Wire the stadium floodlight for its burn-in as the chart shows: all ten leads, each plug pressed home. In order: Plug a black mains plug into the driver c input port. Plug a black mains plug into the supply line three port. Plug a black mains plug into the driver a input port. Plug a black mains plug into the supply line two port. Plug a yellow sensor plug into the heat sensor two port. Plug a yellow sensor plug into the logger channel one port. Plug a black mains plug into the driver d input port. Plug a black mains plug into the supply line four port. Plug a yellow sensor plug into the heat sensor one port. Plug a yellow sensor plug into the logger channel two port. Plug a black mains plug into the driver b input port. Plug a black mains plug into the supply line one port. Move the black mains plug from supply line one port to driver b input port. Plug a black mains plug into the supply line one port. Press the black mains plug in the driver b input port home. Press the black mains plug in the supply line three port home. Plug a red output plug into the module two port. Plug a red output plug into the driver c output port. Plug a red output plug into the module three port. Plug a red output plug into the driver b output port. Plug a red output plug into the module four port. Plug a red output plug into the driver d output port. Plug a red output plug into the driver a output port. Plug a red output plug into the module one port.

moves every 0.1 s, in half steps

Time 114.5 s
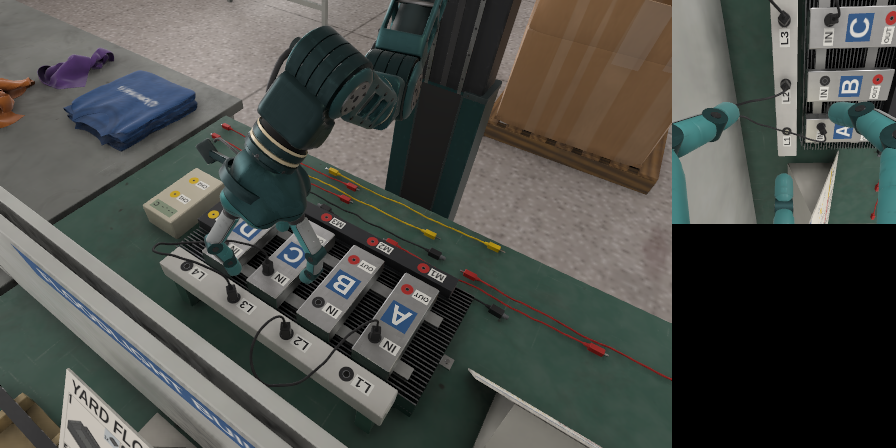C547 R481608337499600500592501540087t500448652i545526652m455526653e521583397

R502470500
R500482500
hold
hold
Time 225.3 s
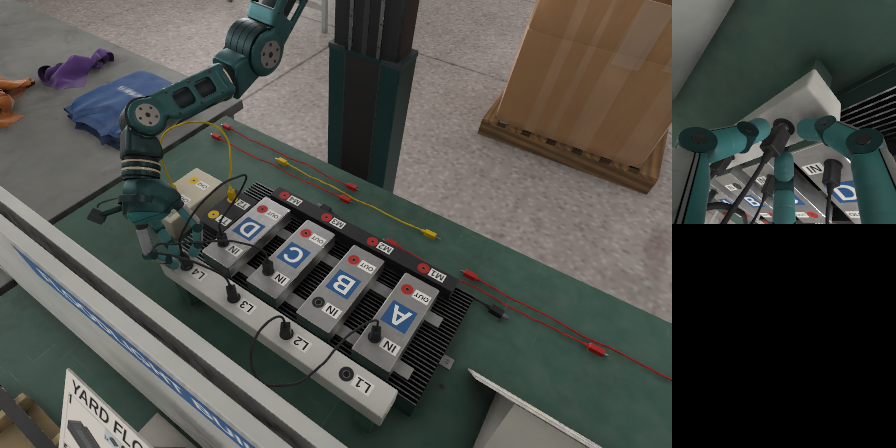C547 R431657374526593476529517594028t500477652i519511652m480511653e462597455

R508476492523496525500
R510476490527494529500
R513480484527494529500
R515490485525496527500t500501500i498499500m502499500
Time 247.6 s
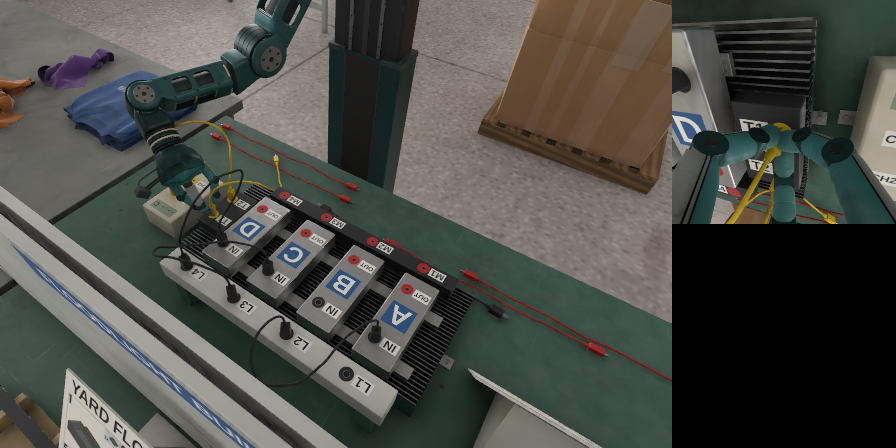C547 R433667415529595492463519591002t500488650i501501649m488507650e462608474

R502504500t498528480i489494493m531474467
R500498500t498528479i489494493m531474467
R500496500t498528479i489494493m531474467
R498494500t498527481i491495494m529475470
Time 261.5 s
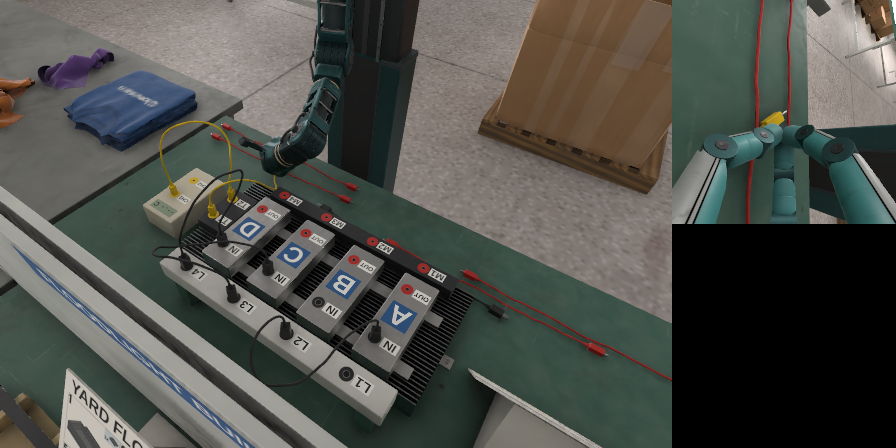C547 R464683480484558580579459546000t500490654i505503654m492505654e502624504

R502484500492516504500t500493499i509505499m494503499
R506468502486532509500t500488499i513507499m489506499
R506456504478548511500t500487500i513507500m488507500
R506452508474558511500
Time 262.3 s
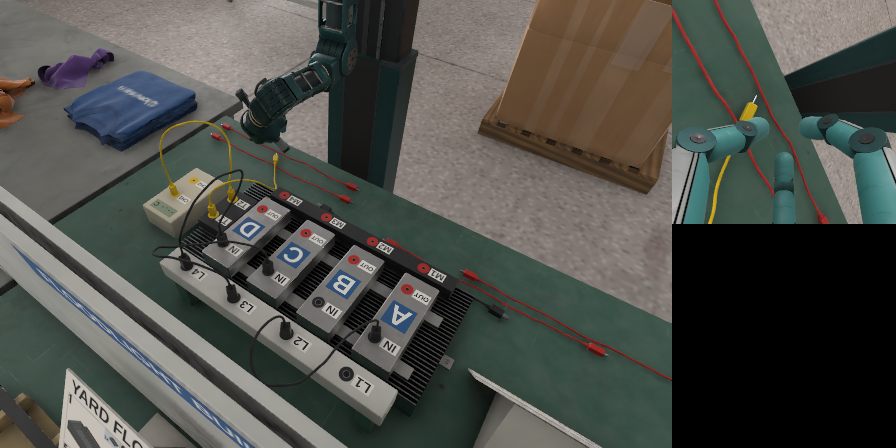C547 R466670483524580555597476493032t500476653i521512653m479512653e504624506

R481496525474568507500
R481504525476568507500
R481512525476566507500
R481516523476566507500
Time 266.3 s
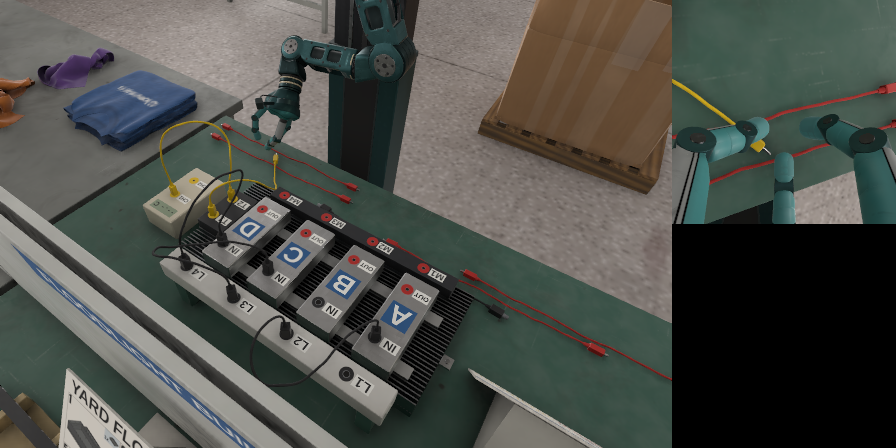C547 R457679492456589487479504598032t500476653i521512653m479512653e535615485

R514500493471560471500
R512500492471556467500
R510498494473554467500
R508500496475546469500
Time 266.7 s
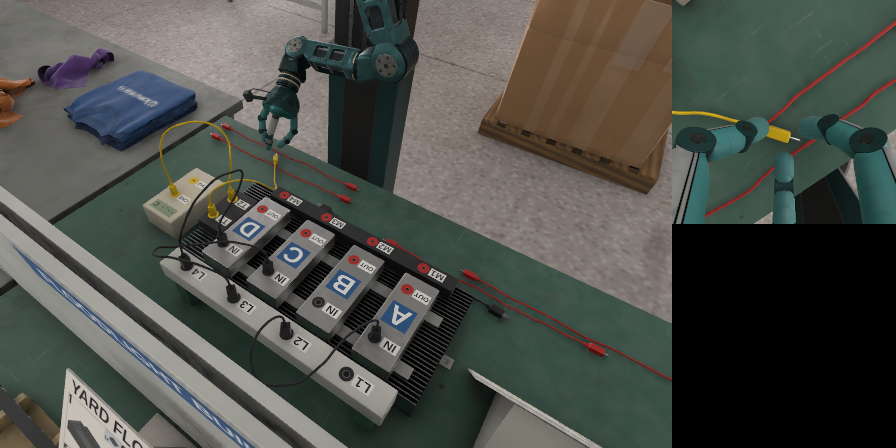C547 R460679490472595484523523594032t500476653i521512653m479512653e536615483

R508502496479538473500
R504510496485524481500
R502516496492514490500
R500514498496506496500
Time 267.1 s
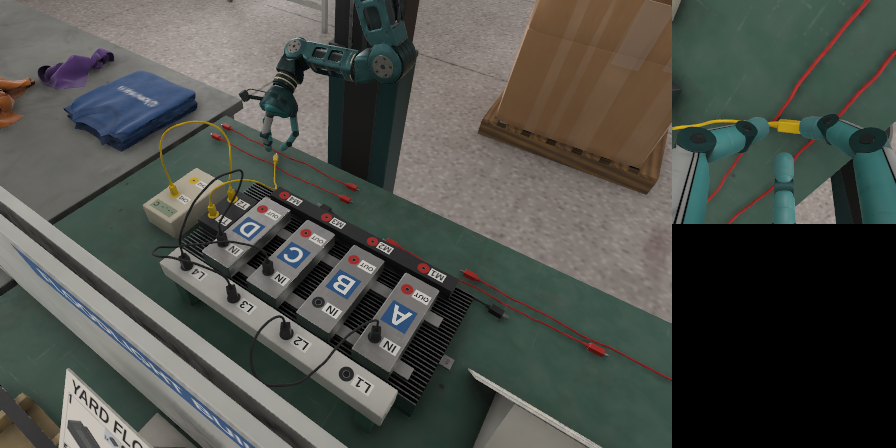C547 R462681489482596478545528585032t500476653i521512653m479512653e535615484

hold
R500500500500500500500
hold
hold
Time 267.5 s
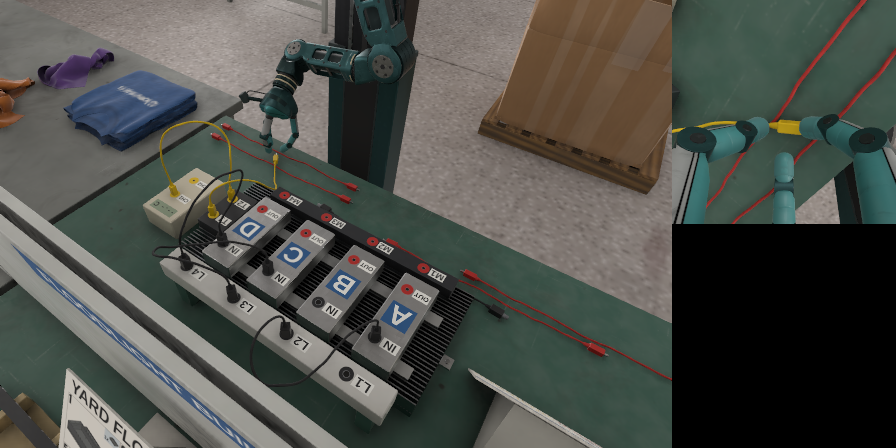C547 R462682489483596477546528584032t500476653i521512653m479512653e535616484

R500520500
R498538498500502500500
R496544498
R496536498
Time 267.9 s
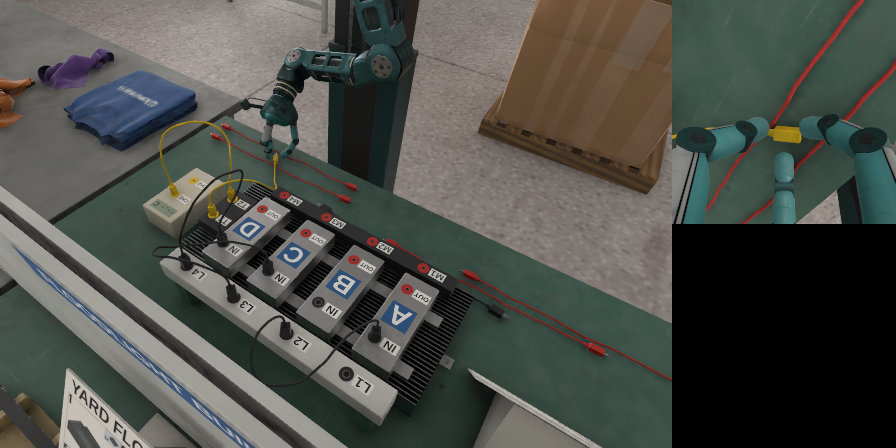C547 R462688489483596477547528584032t500476653i521512653m479512653e534616485

R498522500
hold
R500504500
Rt500503500i497499500m501499501
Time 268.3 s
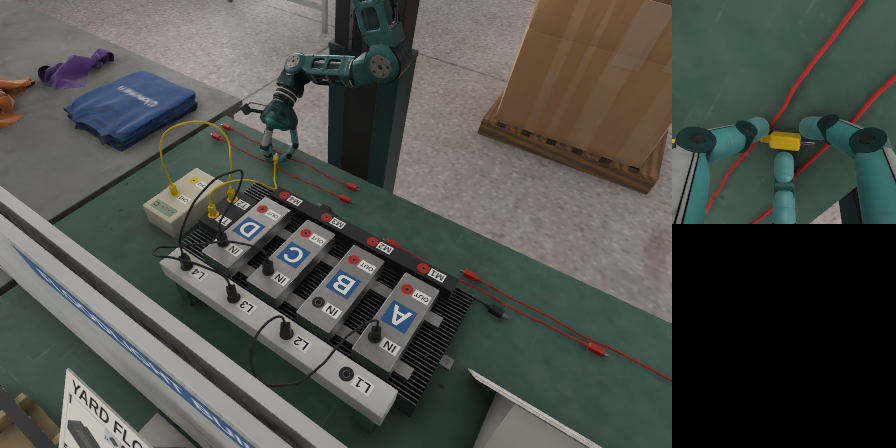C547 R461690489483596477547528584031t500476653i521512652m480511652e533617486

Rt500505500i496497500m503498501
Rt500505500
Rt500505500i495497500m503498501
Rt500505500i495497500m504498500
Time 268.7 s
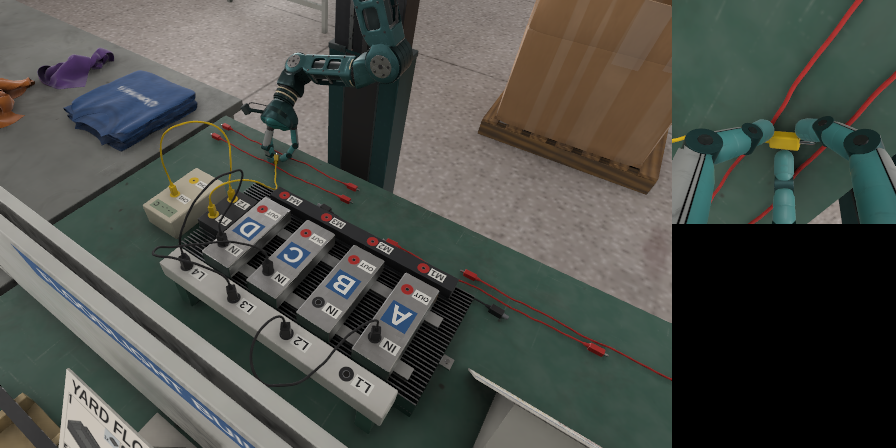C547 R462690489483596477547528584023t500481653i517510653m482510652e533617486

Rt500505500i495497500m504498500
Rt500505500i495497500m505497500
Rt500505500i499500499m500500501
Rt500502499i496498498m503498499
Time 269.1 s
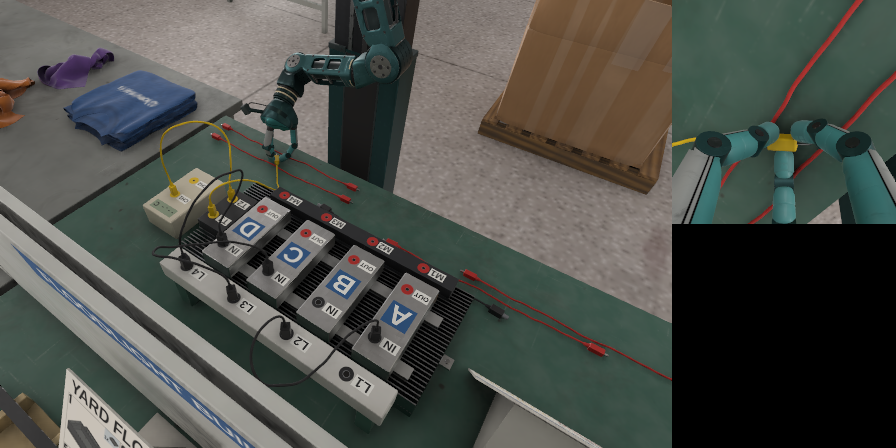C547 R462690489483596477547528584016t500487653i514508654m483510653e533617486

Rt500505497i491495495m509495496
Rt500508494i486492492m514492492
Rt500509495i486492492m515491492
R498500500m514492493
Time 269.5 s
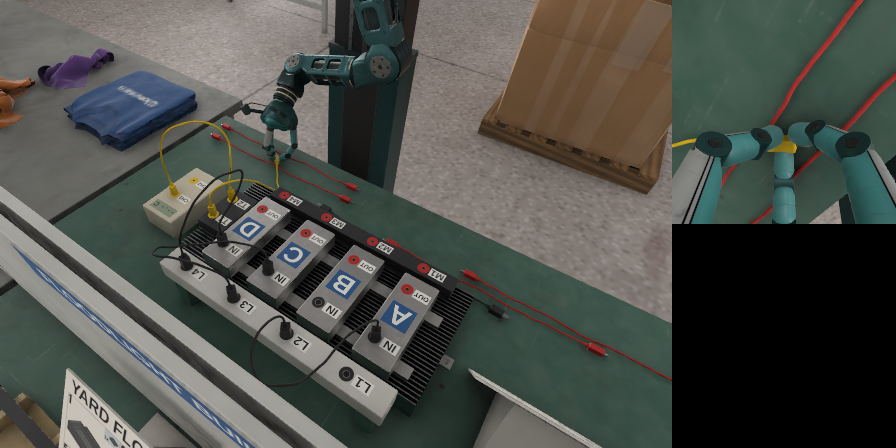C547 R462691489483596477547528584011t500491650i511507652m484509652e533617486

R498482500t500505498
R500468500t500503499i487494493
R500472500i488495494m516492492
Ri490496495m515492492
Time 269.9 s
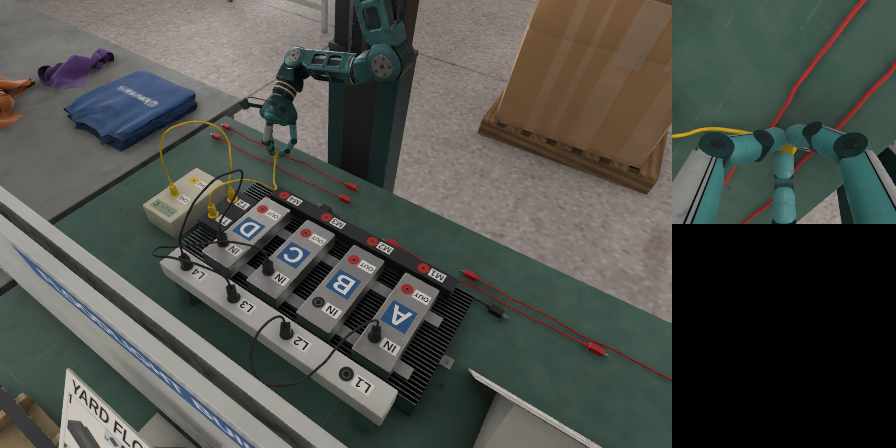C547 R461686489483596477547528584008t500493649i509505651m483510652e534616485

R500498500i490497495m516492492
Ri490497495m516492492
R496496502500498500500i489498495m516492492
R480478511500488500500i489498495m516492491
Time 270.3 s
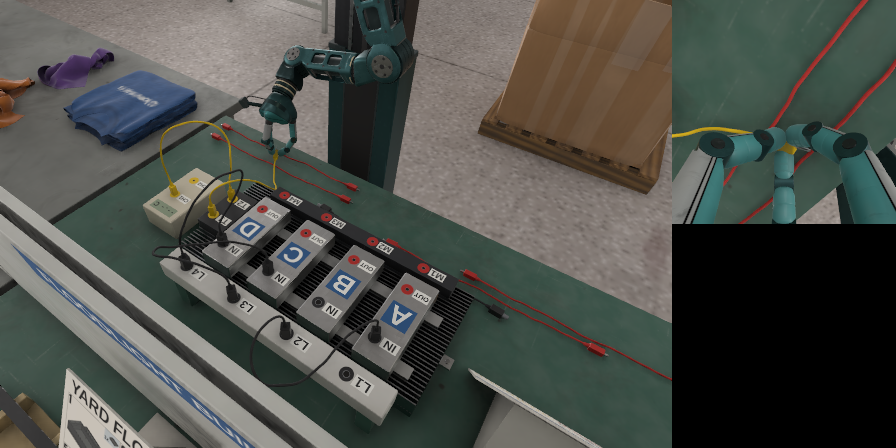C547 R461685489483596477546528584008t500493649i509505651m483510652e534616485

R455462522500476500500t499501500i489499495m516492491
R419468531500468502500t499501500i489499495m516492491
R387484532500462504500t499500500i489499495m517492491
R369498525498456502500t499500500i488499495m517492491
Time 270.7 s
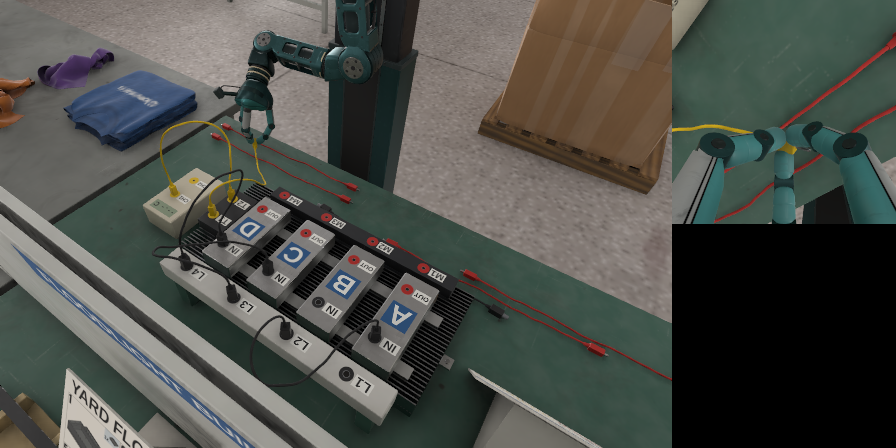C547 R443680495487596474523529593008t500493650i509505651m484509652e518623496

R365506517500456500500t499500500i488500495m517492491
R374510507502458498500t499500500i488500495m517492491
R390512502502462498500t499500500i488500494m517492490
R422522495502472500500t499500500i488500494m517492490
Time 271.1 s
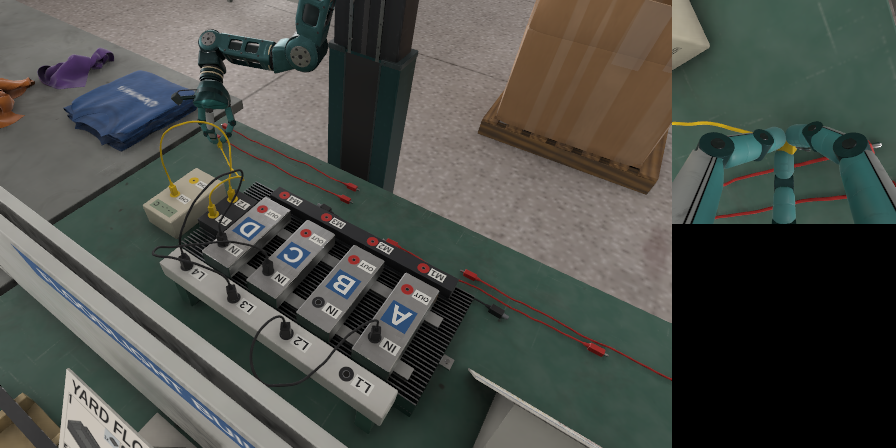C547 R420682496496596472499528596008t500492650i509505651m484509652e485623509

R454534490502482500500t499500500i488501495m517492490
R480540491502490500500t499499500i488501495m517492490
R494534498t499500500i492499496m513494493
R502522500i497500499m505498498
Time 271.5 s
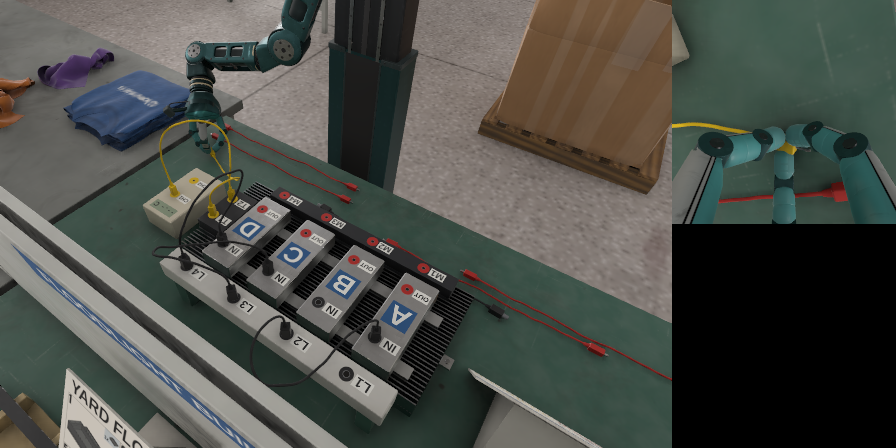C547 R414690494498596473490527596009t500492650i510506651m484509652e474620511

Ri501500500m499500500
Rt500499500m499501500
Rt500497500i501501499m499501500
Rt500496501i502501500m499501500
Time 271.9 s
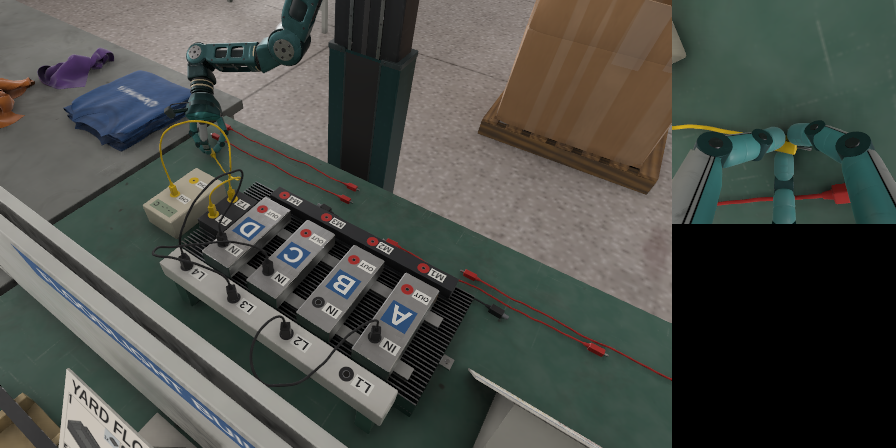C547 R414690494498596473490527596011t500492649i511506651m482511652e475620511

Rt500490502i506504500m496503500
Rt500485502i509505501m493504500
Rt500484502m494503500
Rt500492501i505503501m495503500
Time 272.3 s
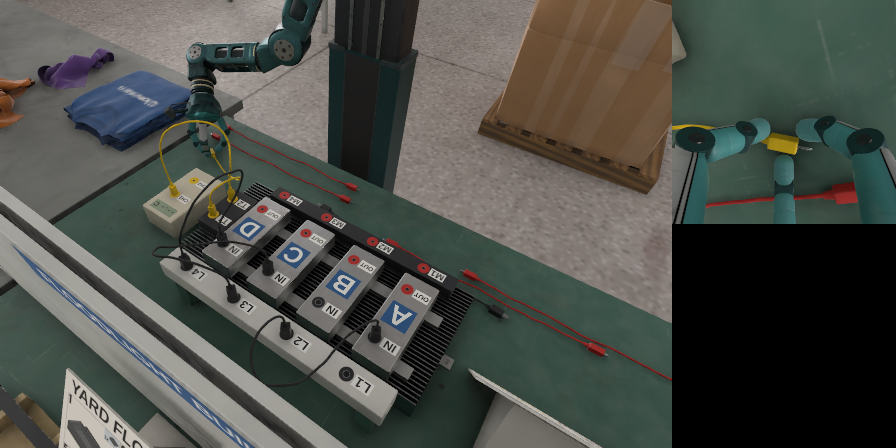C547 R414690494498596473490527596033t500475652i519511652m477513652e475620511

R498498500t500499501
R500484502m497502501
R500468504
R500464506m501499500
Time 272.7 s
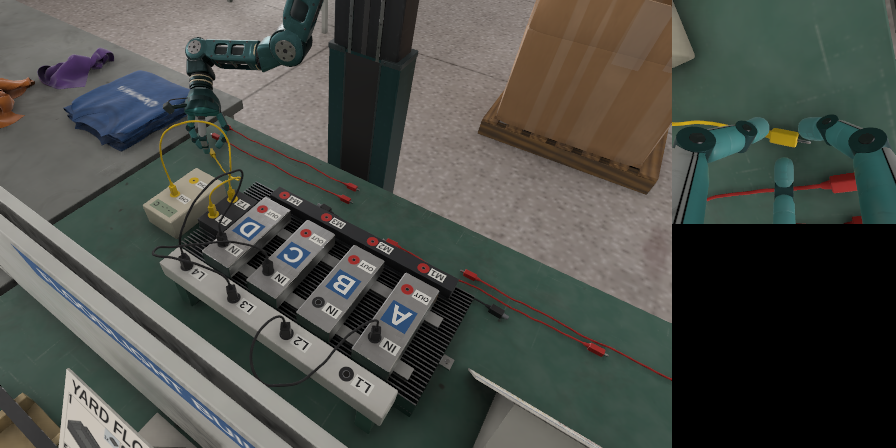C547 R414686495498596473490527596035t500476652i520512652m474515653e476620511

R500470504m503498500
R502482502m505497500
hold
hold
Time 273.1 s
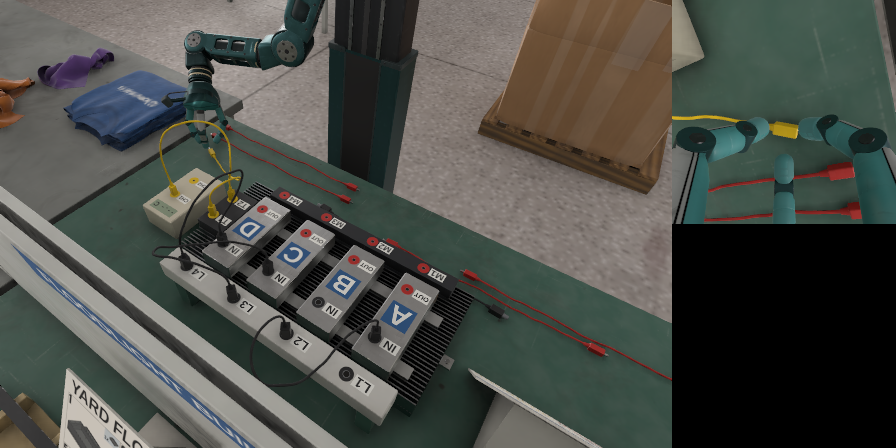C547 R414683495498596473490527596032t500476652i520512652m479512653e476620511

R500500500
R500498500502500500500t500503500i498499500m503499500
R498492496508506502500t500502499m503498499
R498484494516514505500t500505498i493496497m507496497
R500478494530518501500t500499500i501500500m501500500
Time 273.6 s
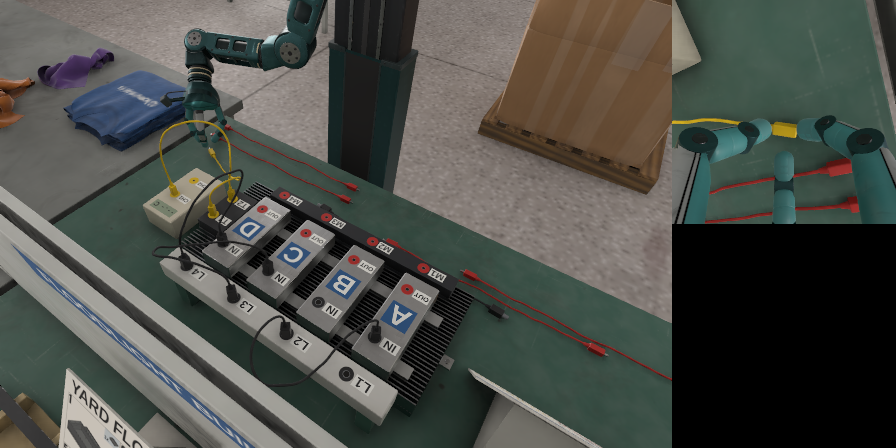C547 R414681495495598479494521598025t500479651i518510652m482510652e479621509

R504476496542520498500t500503499i496498498m504498498
R502478496552522500500t500499502i501501502m499501502
R498480492556522508500t500501500i499499500m501499500
R503476478547526524500t500504499i494497498m506496498
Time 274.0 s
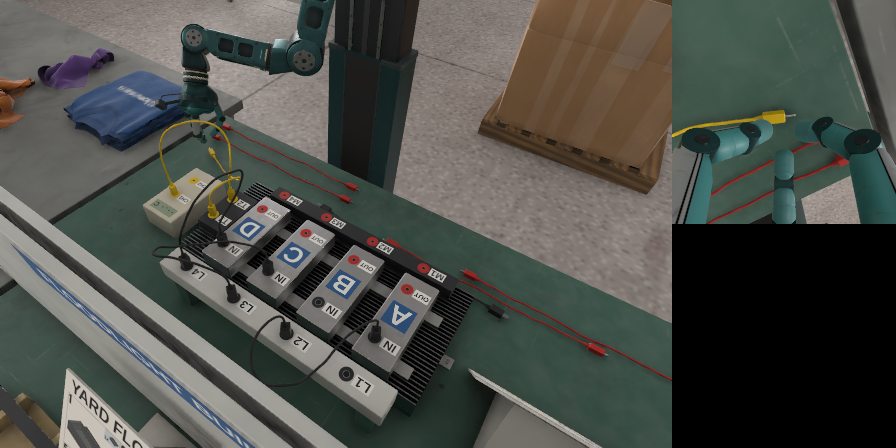C547 R414677495493599514509486599023t500479652i517510652m483510652e485623504

R509472466534530541500t500500501i501500501m499500501
R525476467528534549500t500499501m498501501
R535488475526534545500t500498501
R533506485527530537500
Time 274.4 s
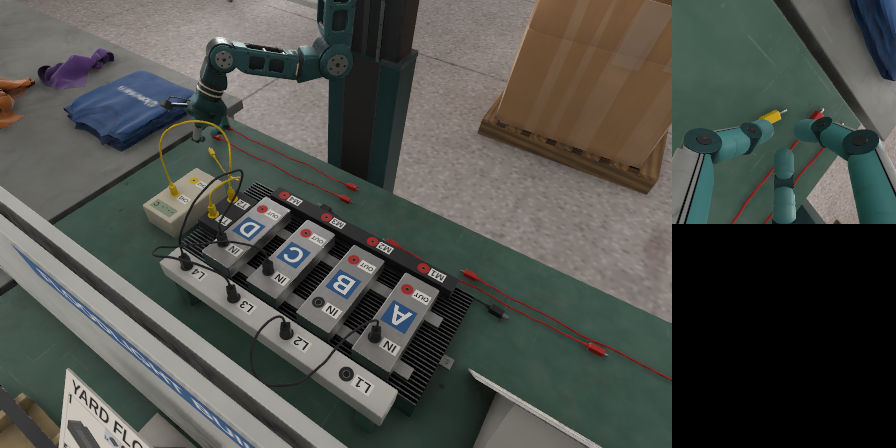C547 R418672490472587540538472588023t500480653i517510652m483510652e503624504

R522524493529526531500
R512536496533520527500
R506538496535514523500
R500536494531508519500
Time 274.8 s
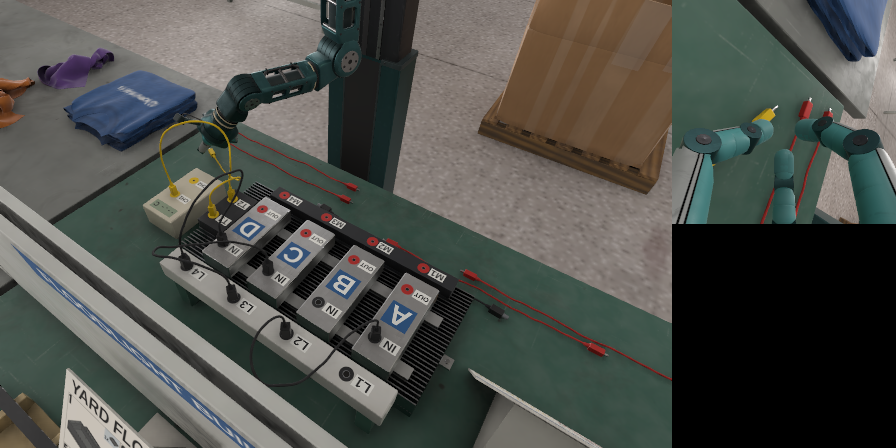C547 R421677489464571560556465575023t500480652i517510653m483510652e505624506

R496532494525502515500
R494530500516498509500
R492526504
R494516506
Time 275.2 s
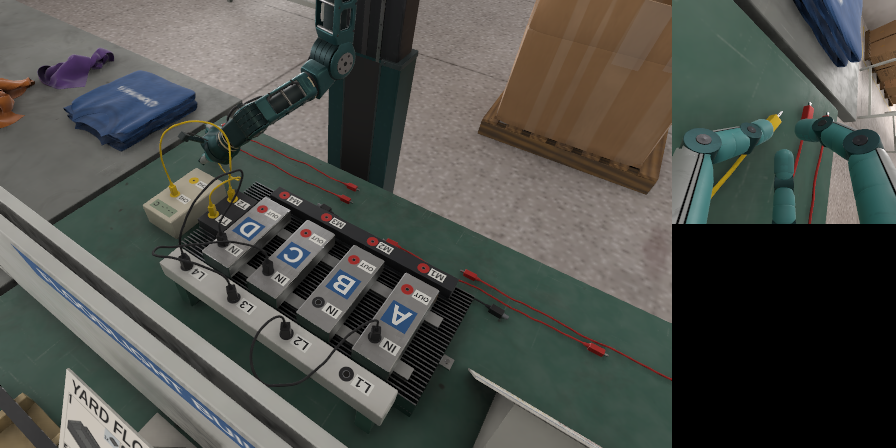C547 R420684489459557571560459569023t500480652i517510653m483510652e501624503

R498506504
hold
hold
R496516508
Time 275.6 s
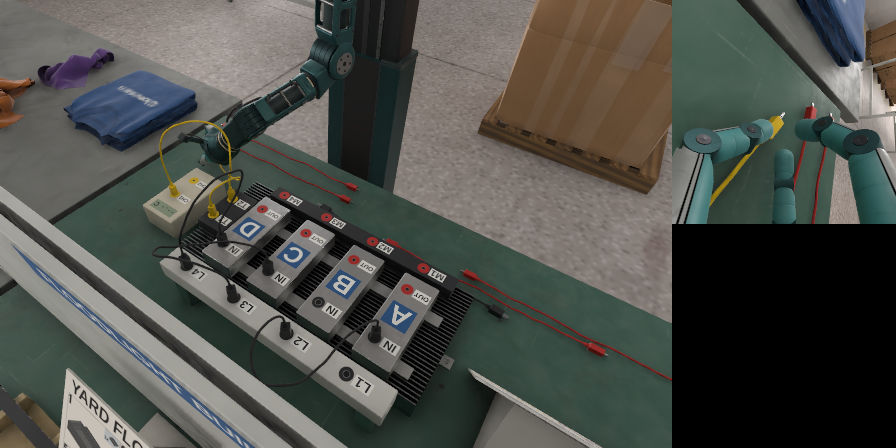C547 R419684489459558570560459569023t500480652i517510653m483510652e501624503

R489530516502500500500
R487534518502502500500
R489528514
R496518508
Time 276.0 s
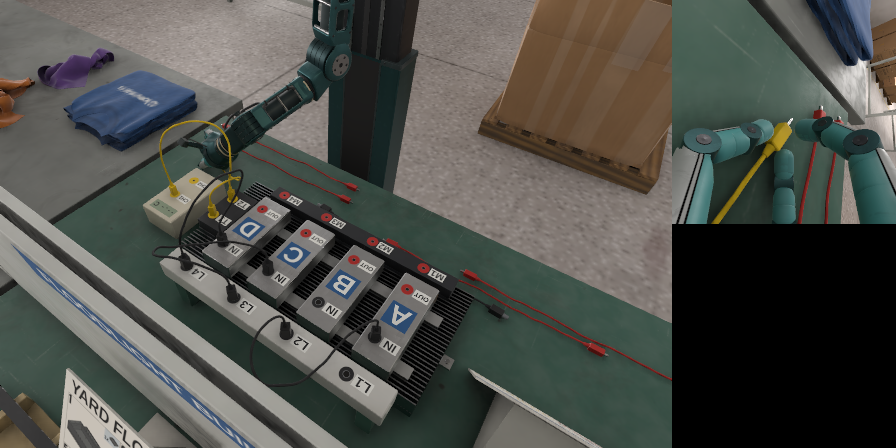C547 R417690492459557571561458568022t500481652i517510653m483510652e499624501

R502510504
R502510504t500503501i495497500m503498501
hold
Rt500503501
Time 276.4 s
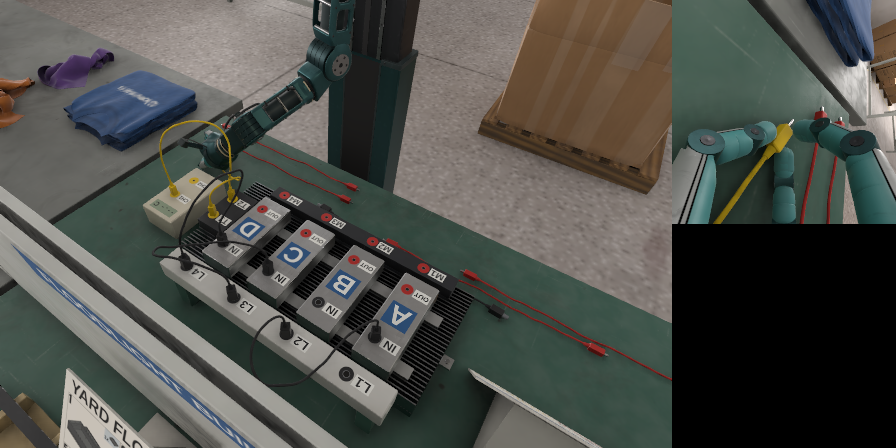C547 R417690492459557571561459568016t500484652i515508653m486508652e499624501

Rt500499501i495497500m499500501
Ri495497500
Ri495497500
Ri495497499
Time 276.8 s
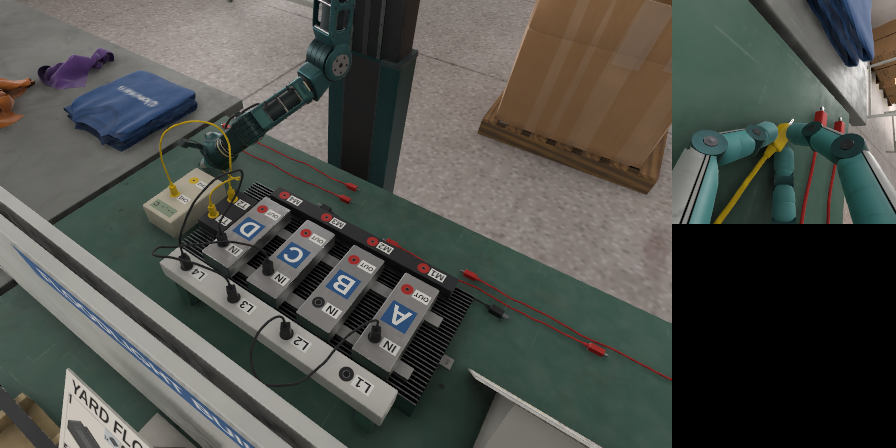C547 R417690492459557571561459568012t500485652i509505653m486508652e499624501

Ri495497499
Rt500502499i497498498m503498498
Rt500506498i494497496m507496497
Rt500509496i491495493m511493494
Ri492496495
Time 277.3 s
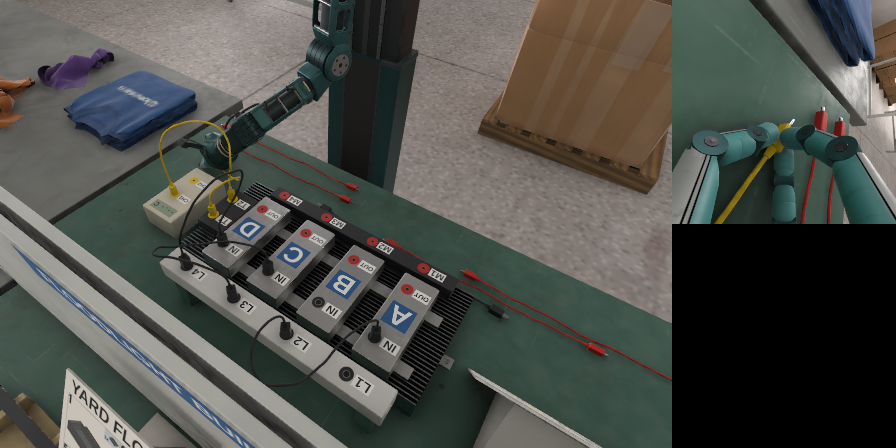C547 R417691492459557571561459568006t500486652i504503651m487507651e499624501

R502504502t500507497
R504496500
R506486494
R509476486t500506497i495497497m508495496
R511470480t500505498i499499499m507496497
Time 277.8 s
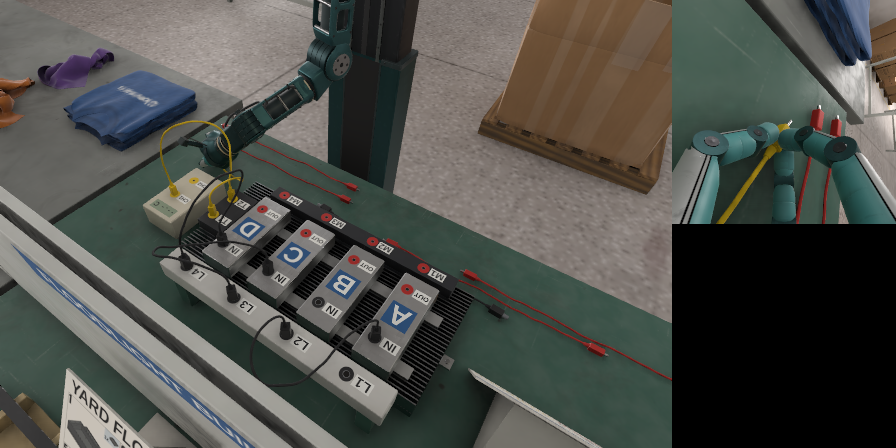C547 R418688491459557571561459568005t500486652i503502650m487507652e500624502

R513470480
R509476486
hold
hold
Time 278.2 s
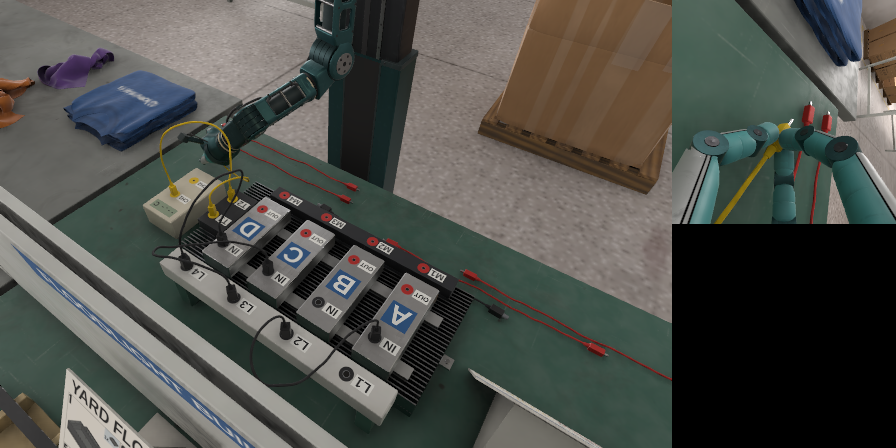C547 R420683488459557571561459568006t500486652i503502650m487507652e501624502

R500500500
hold
Rt500511494i493496495m513492492
Rt500518490i484491489m522487485
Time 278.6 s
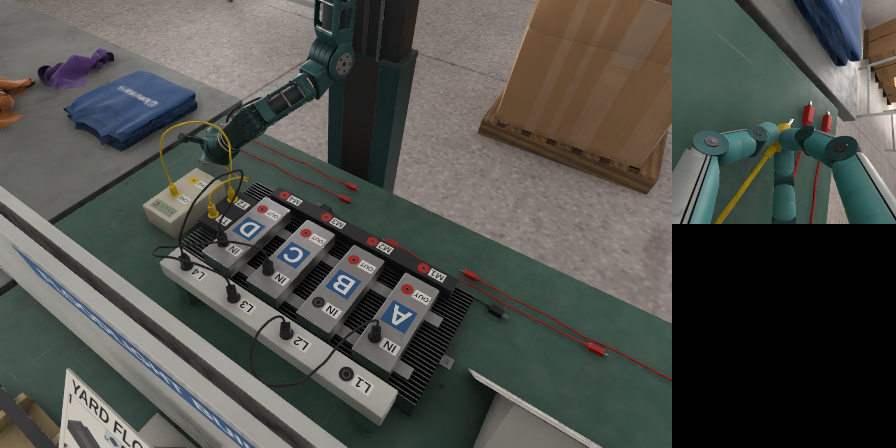C547 R420683488459557571561459568005t500486652i503502650m487507652e501624502

Rt500520488i481489486m525485482
Rt500520488i483490487m525485482
Rm525485482
hold
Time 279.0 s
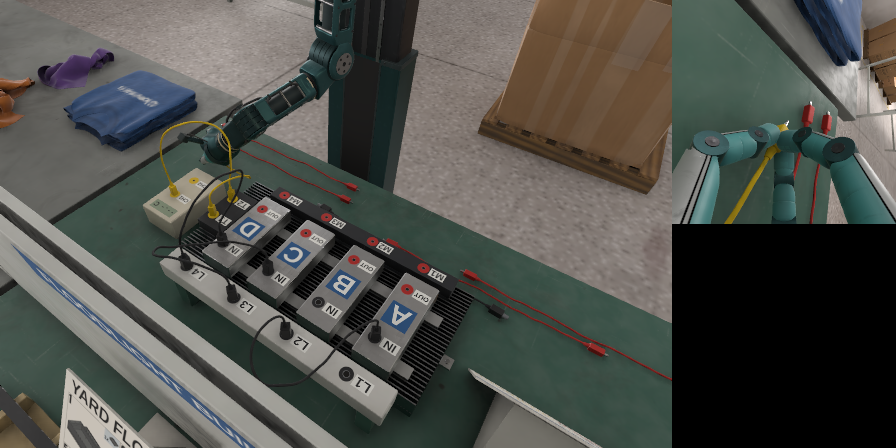C547 R420683488459557571561459568002t500487651i501501649m488507651e501624502

Rm524485482
Rm524485482
Ri485491488m524484482
R500490502496502502500m524484482
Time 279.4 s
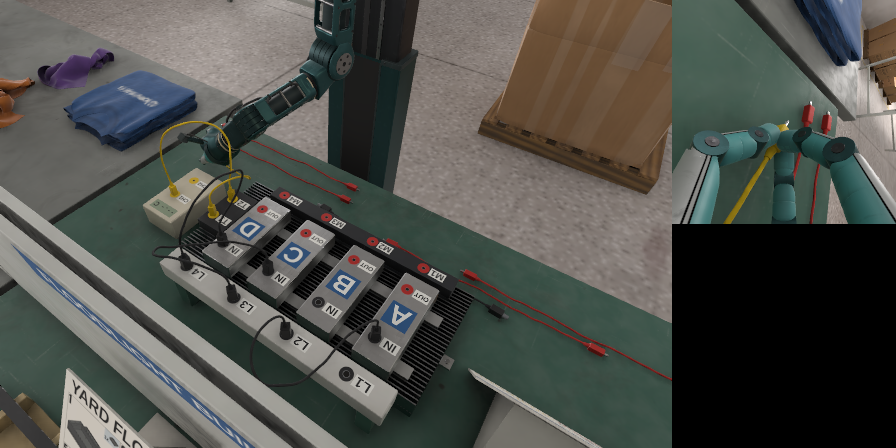C547 R420683488459557571561459568002t500487651i501501649m488507651e501624502

R502470504490506502500m524484481
R504446506480512501500m524484481
R502428502472516501500m524484481
R496418490460516502500i485491489m524484482
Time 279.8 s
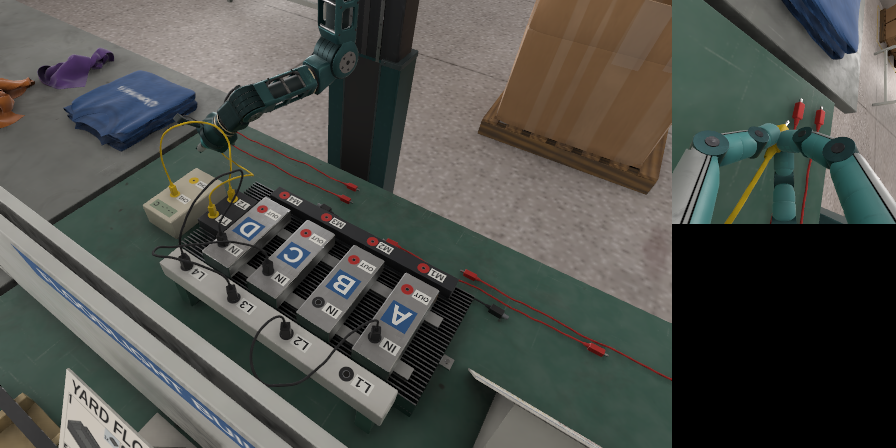C547 R420674489464566566566468568002t500487651i501501649m488507651e504624505

R489410472448514502500t500523486i482490486m527482478
R484408453440510502500t500525483i479488482m530480474
R479410435436506499500t500528481i476486478m533479470
R479424419434500495500i477486479m533479470
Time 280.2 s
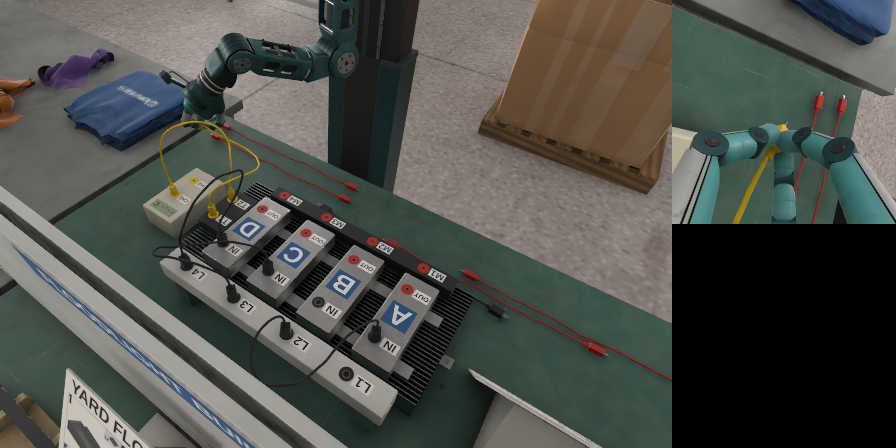C547 R418658481467585541571494570002t500487651i501501649m488507651e503624504

R480438409434492489500m533479470
R482466409439488482500t499525484i480489483m530480474
R483498417443486472500t499527481i477487480m533478470
R488534437449488462500t499527481m533478470
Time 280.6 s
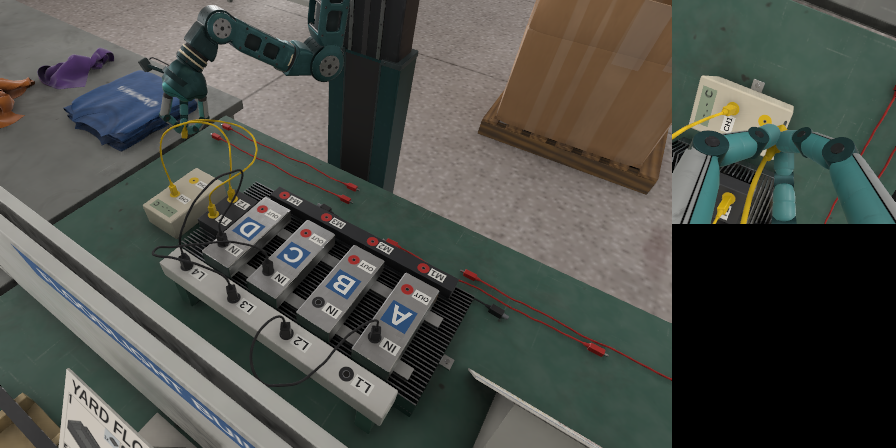C547 R415648459479598493568520571002t500487651i501500649m488507651e493624500

R491562464456492458500t499527481m533478470
R495572484464496461500t499527481i478487480m533478470
R498566494469500467500m533478470
R502554498477502477500i478487481m533478470
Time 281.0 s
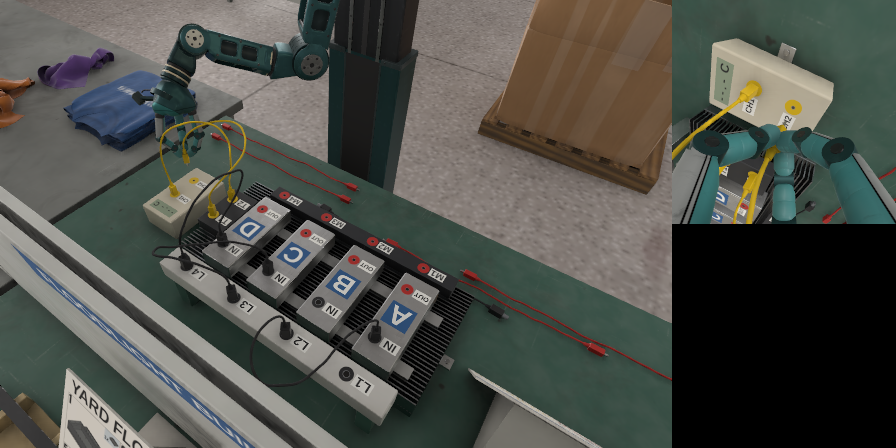C547 R414661453507594466571519568001t500488651i501500649m488507651e486623500

R502546498486502487500t499525484i481489484m530479473
R502532498494500494500t499520488i488493491m524482480
Rt499520488m524482480
Rt499520488m524482480
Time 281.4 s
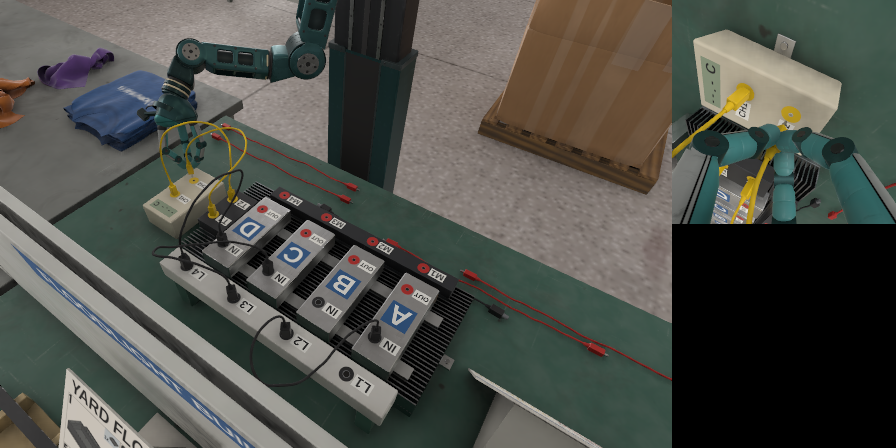C547 R414668453513591460572519566002t500487651i501501649m488507651e484623500

Rt499520488m524482480
Rt499520488i488493492m524481480
R502504500500500504500t499520488m524481480
R504512500502500512500t499520488m524481480
R506514500501500514500t499520488m524481480
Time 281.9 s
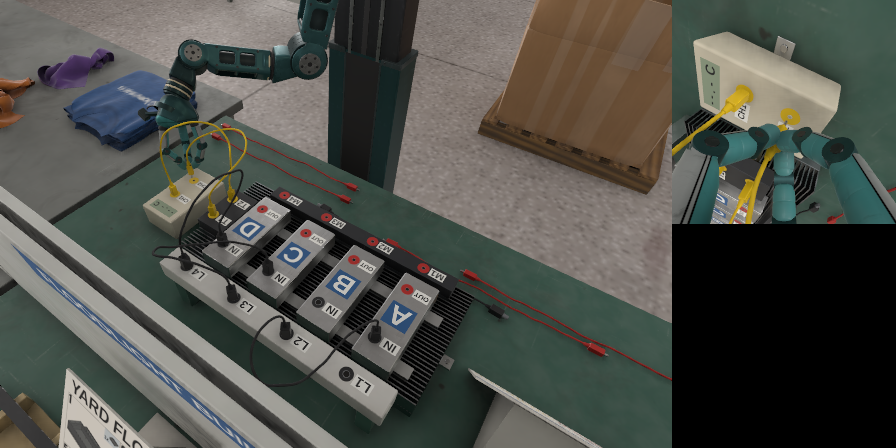C547 R414669453510591460572521567002t500487651i501501649m488507651e486623500

R504512502t499521488m524481480
R500510500t499521488m524481480
R500512500t499521487i489494492m524481479
R500510500t499521487m524481479
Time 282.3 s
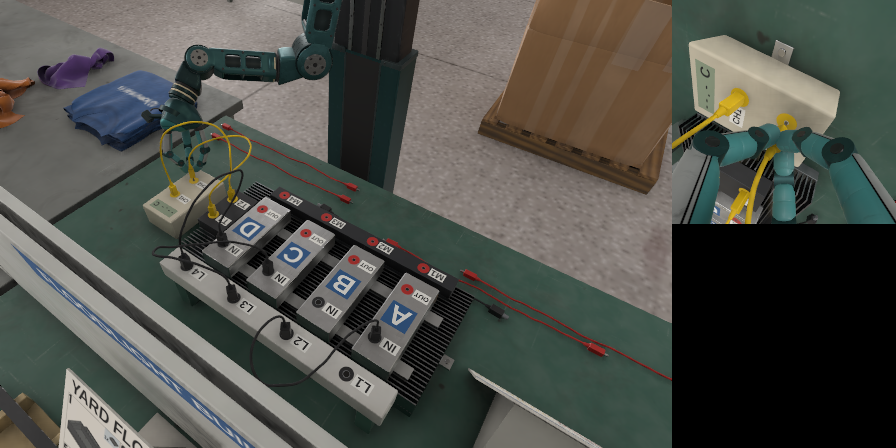C547 R415671453506592461571524567002t500487651i501501649m488507651e488623501

Rt499521487m524481479
Rt499524485i486492490m527479476
R500504498t499526482i483490486m530478472
Rt499529480i480489483m533477468
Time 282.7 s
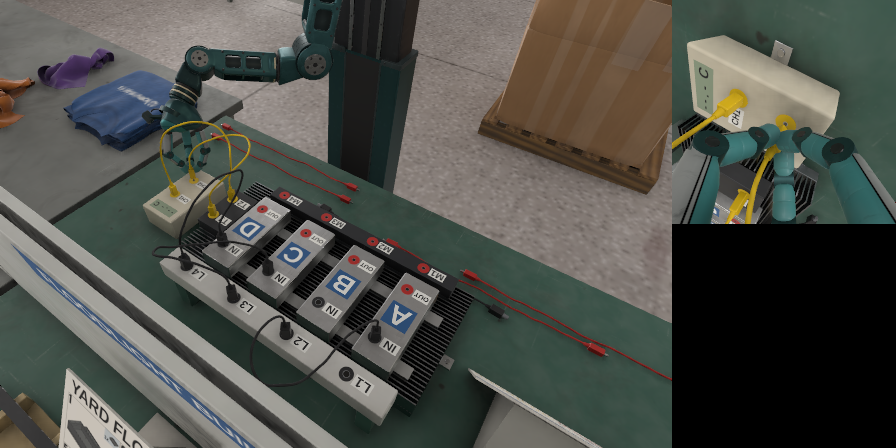C547 R415671453506592460571524566002t500487651i501501649m488507651e488623501

R500506500504500498500t499529480m533476468
R498508498508500496500t499528480i480489484m533476468
R498512496508500496500t499528480m533476468
R500512498506500498500t499528480m533476468
